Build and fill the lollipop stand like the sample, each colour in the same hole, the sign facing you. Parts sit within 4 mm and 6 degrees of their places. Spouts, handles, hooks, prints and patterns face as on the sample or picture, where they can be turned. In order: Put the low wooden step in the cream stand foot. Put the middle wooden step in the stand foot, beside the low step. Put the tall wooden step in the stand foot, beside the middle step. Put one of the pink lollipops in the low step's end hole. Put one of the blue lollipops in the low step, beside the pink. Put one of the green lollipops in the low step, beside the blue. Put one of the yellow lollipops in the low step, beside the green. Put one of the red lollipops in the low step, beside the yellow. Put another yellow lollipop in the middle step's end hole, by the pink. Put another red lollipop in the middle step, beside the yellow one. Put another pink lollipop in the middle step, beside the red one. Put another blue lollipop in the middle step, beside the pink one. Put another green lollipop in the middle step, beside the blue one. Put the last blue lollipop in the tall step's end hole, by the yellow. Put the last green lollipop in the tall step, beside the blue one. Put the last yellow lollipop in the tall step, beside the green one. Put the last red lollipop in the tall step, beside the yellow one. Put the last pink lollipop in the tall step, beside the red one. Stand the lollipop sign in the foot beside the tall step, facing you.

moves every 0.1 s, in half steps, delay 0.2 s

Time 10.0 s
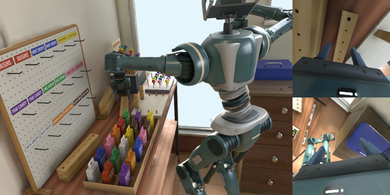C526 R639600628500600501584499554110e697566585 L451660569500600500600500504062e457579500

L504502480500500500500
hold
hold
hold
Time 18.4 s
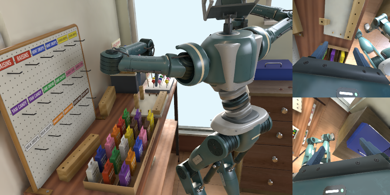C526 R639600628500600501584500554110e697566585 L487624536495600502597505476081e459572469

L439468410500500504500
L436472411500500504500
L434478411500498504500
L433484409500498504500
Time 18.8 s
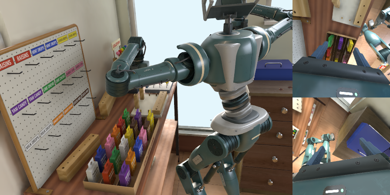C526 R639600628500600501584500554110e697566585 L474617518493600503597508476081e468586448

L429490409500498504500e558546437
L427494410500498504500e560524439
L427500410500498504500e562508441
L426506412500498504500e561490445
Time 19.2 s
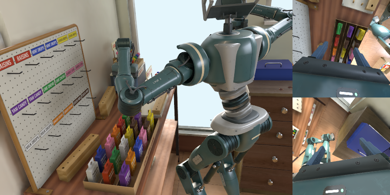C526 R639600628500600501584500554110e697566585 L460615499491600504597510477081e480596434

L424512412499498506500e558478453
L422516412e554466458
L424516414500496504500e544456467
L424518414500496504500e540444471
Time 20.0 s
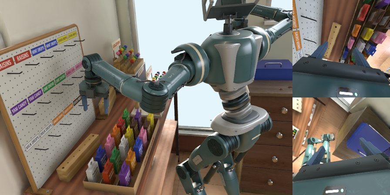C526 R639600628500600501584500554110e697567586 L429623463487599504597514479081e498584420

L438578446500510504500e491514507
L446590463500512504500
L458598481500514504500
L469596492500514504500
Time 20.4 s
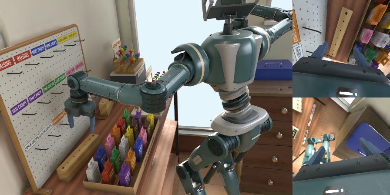C526 R639600628500600501584500554110e697567586 L418639453485599506595516472081e496586421

L480580500500512504500e485514510
L489554505500510502500e487514508
L496528503
hold
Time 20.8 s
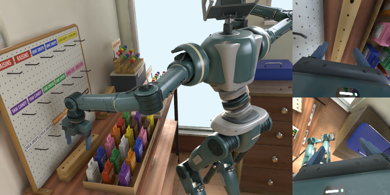C526 R639600628500600501584499554110e697566586 L414654453484598507592518464081e493589423

hold
hold
L503520504500500502500
L507540507
L503550504500500502500
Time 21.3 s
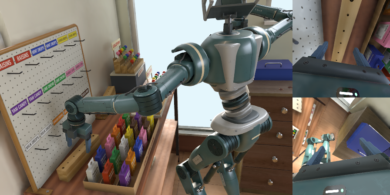C526 R639600628500600501584499554110e697567586 L414656454483598507592518464081e492589423

L498544504
L496526501
L498508502
L500500500
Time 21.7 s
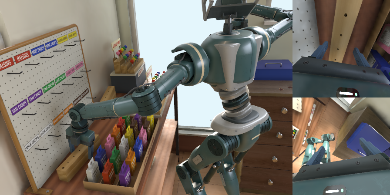C526 R639600628500600501584499554110e697567586 L414664454482598507591519464081e491589424

L500500500500500500460
L500500500500500500460
L500500500500500500461
hold
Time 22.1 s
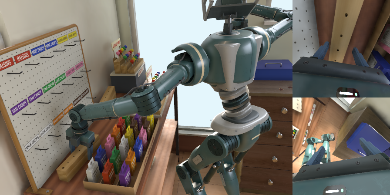C526 R639600628500600501584499554110e697567586 L414664454482598507591519464066e491589424

hold
hold
hold
hold
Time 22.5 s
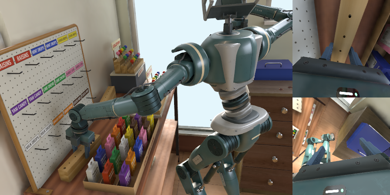C526 R639600628500600501584500554110e697567586 L414664454482598507591519464047e491589424

L500482500e509504495
L500456500e511502493
L504424500500498500500e515492490
L516398500500496498500e520484486
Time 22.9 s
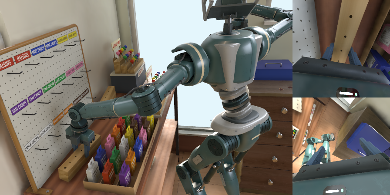C526 R639600628500600501584499554110e697566586 L414658454483598506592518464044e492590424

L532390500499492494500e524484485
L546396504497488492500e522484487
L557414525497488490500e515482490
L568434551497490492500e511488493
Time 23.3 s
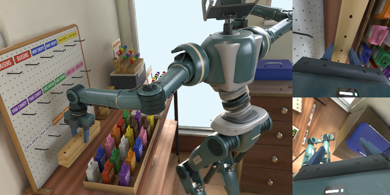C526 R639600628500600501584499554110e697567586 L420639454486599505594515469044e496586421

L571456575499492494500e502492498
L569474591499496494500e489498505
L566488601
L564494605500500496500
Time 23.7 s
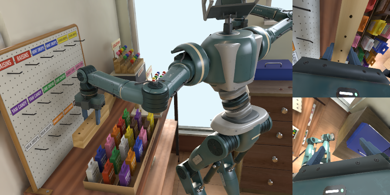C526 R639600628500600501584499554110e697567586 L436629471491600502596509475044e497585420

L564498603500498496500
L562500602e452500530
L562500604500500496500e442506541
L560500604
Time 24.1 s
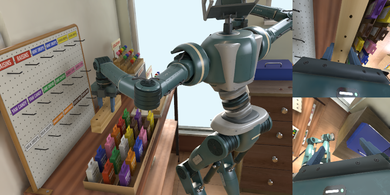C526 R639600628500600501584499554110e697567586 L449628492493600502597508476044e490584425

L560500602
L562500602500500498500
L562500602500500496500
L560500602
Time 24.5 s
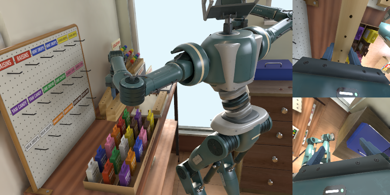C526 R639600628500600501584499554110e697567586 L461629514494600501597506476044e476583437

L560500602500500498500
L560498602498500498500
L560498602
L560500602500500496500e460500624
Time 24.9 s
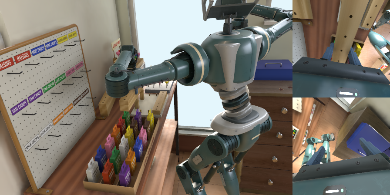C526 R639600628500600501584499554110e697567586 L472629533496600501597504476044e462584459

L560506600e473498624
L558514598e485500621
L557530596500500498500e495510618
Re500498498 L551548589
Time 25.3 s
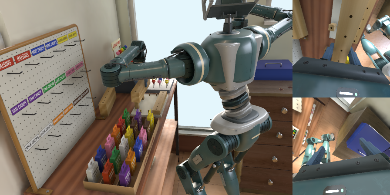C526 R639600628500600501584499554110e697567586 L485631554497600501597503476044e456585485

L540570567500500498500
L528584548
L515576524
L505554511
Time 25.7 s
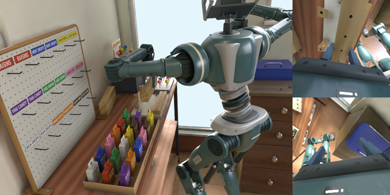C526 R639600628500600501584499554110e697566585 L494644569499600500597501476044e457590504

L498528502
hold
L498498498
L500498498
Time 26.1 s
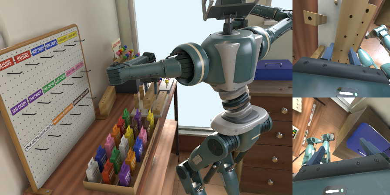C526 R639600628500600501584499554110e697566585 L494652571499600500597501476044e458594505

hold
L502502498
L504506499
L504508497
L504508499
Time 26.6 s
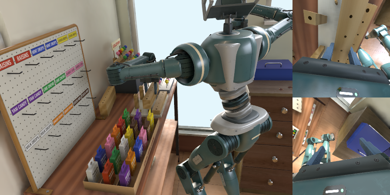C526 R639600628500600501584499554110e697566585 L494652570499600500597501476044e458594505

L502510498
L502510500
L502510500
L500508500
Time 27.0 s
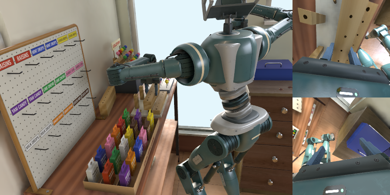C526 R639600628500600501584499554110e697566585 L495655570499600500597501476044e458595505

L500508500
L500508500
L500510500
L500510500
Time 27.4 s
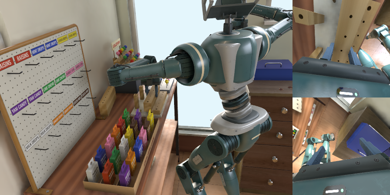C526 R639600628500600501584499554110e697566585 L495657570499600500597501476044e458596505

L500510500
L500508500
L500508500
L500508500
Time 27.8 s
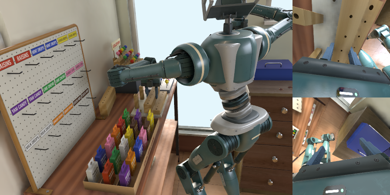C526 R639600628500600501584499554110e697566585 L495659570499600500597501476044e458597505

L500506500
hold
hold
L500498500
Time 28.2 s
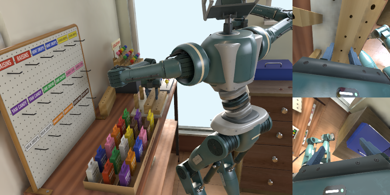C526 R639600628500600501584499554110e697566585 L495660570499600500597501476044e459597505

hold
hold
hold
L500500500500500500510
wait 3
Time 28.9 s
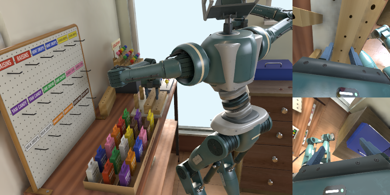C526 R639600628500600501584499554110e697566585 L495660570499600500597501476054e459597505

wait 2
L500482500
L498464500
L490450501
L475446503500498498508
L445448507500496498500
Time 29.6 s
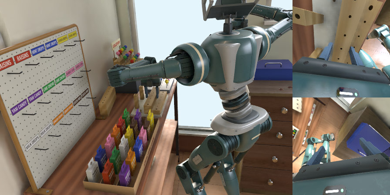C526 R639600628500600501584499554110e697566585 L494654570499600500597501476054e458595505

L418454512500494500500
L402462514500492500500
L396470513500492500500
L391476515500492500500
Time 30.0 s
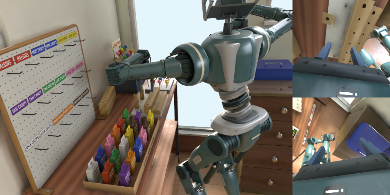C526 R639600628500600501584499554110e697566585 L479644572500600500598500480062e457591500

L391480515500492500500
L393486515500492502500
L391492515500494502500
L391498515500494502500
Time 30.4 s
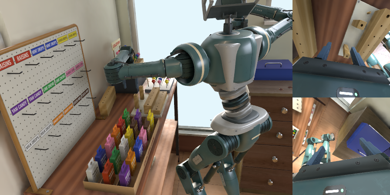C526 R639600628500600501584499554110e697566585 L457640575500600500599500485062e457589500

L391504515500494500500
L395514515500494500500
L405524514500494502500
L434534510
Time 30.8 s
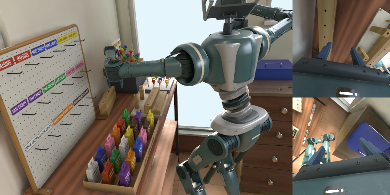C526 R639600628500600501584499554110e697566585 L437640577501600500599499489062e458589507

L465536506
L488524502
L496508501
hold
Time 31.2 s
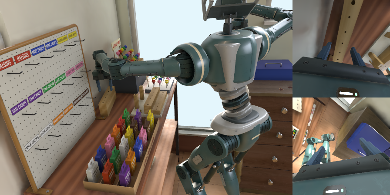C526 R639600628500600501584499554110e697566585 L425646579500600499600500491062e460591512

hold
L506512501
L510522499502500500500
L510536499
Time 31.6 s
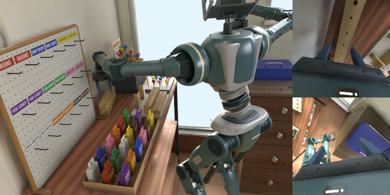C526 R639600628500600501584499554110e697566585 L425647579500600500600500491062e460591512

L506540499
L504538500
L502528500
L500516500500500502500
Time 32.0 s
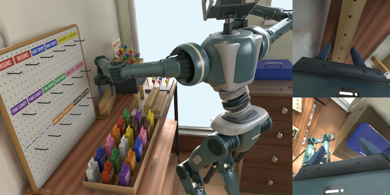C526 R639600628500600501584499554110e697566585 L427656579500600500600500491062e460594511

hold
hold
L498498500500500500474
hold
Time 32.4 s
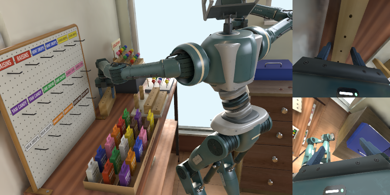C526 R639600628500600501584499554110e697566585 L427657579499600500600501491062e460595511

hold
hold
hold
hold
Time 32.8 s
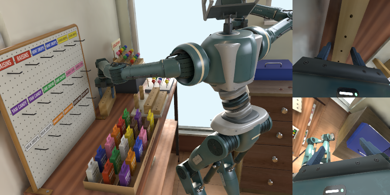C526 R639600628500600501584499554110e697566585 L427657579499600500600501491056e460595511

hold
hold
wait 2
L500486500
L502470500
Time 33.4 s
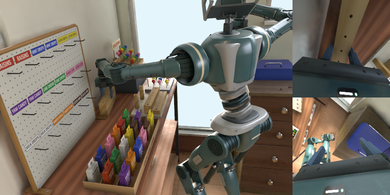C526 R639600628500600501584499554110e697566585 L427657579499600500600501491044e460595511

L512460498500502500500
L529458494
L552450488500504500500e488474464
L573442483
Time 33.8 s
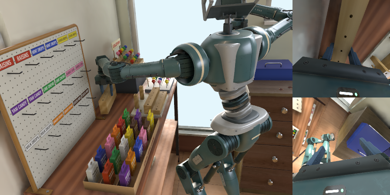C526 R639600628500600501584499554110e697566585 L430651578499600500600501490044e459592509

L588436477500504498500
L592436475500506498500
L596436476500506498500
L595436478500506500500
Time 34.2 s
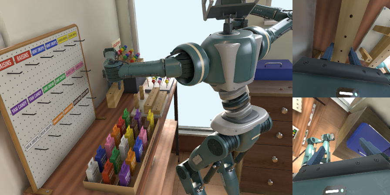C526 R639600628500600501584499554110e697566586 L449637573499600500599501486044e457587499

L595436478500506500500
L596434476500506498500
L596436476500506498500
L594438477500506500500
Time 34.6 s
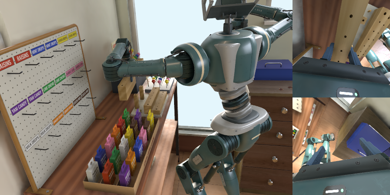C526 R639600628500600501584499554110e697566586 L466626569499600501599501483044e456584495

L595442480500506500500
L593452483500506498500
L580476492500506498500e505482527
L556504503498506500500e504492529
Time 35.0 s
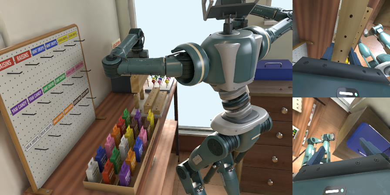C526 R639600628500600501584499554110e697566586 L485615564499600501598501479044e456580498

L520538517e502512520
L493566525500502498500e499528508
L474582531e500534504
L468586530e501532504
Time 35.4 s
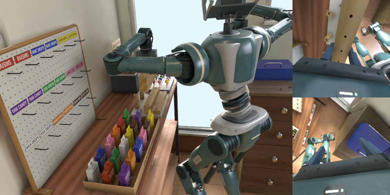C526 R639600628500600501584500554110e697566585 L491622567499600500597501476044e457581502

L475570523
L484546514
L493522507
hold
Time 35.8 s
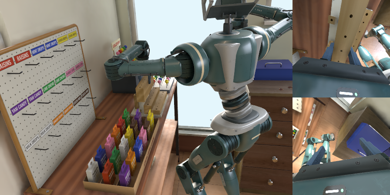C526 R639600628500600501584499554110e697566585 L486637572500600500597500476044e457587503

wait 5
L500496500
hold
hold
L498498500
L496502500
